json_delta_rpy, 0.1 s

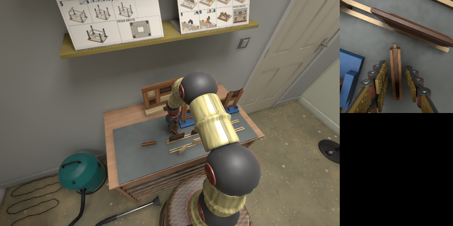R 555 -59 37, -1 0 -100, -35 94 0, 33. Camera 48 163 945, 57 -22 -79, -36 -93 0

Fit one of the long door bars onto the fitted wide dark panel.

{"arm": {"grip": 0.07}}
